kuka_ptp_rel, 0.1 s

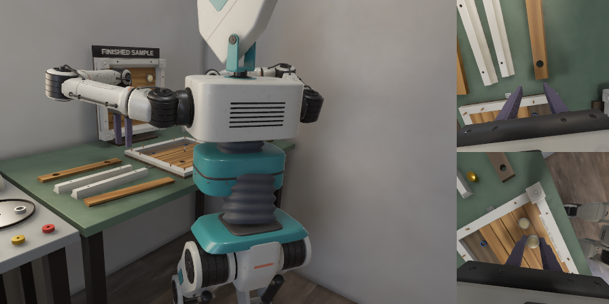R joints 104 18 -97 96 -77 86 -9, 434 -35 102, 0 -1 -100, -100 9 0, 36. L joints 106 60 -102 102 -82 90 -19, 457 320 93, 1 0 -100, 87 50 0, 56. Torso joints 281. Base. Camera -865 412 476, 88 -36 -30, -37 -93 6

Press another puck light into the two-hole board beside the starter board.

R: PTP_REL {A1 0.14, A2 -3.58, A3 0.13, A4 -1.07, A5 0.39, A6 -0.19, A7 5.91}
R: GRIP(25.8)
L: PTP_REL {A1 -0.09, A2 3.24, A3 0.13, A4 0.10, A5 -0.74, A6 0.55, A7 -3.01}
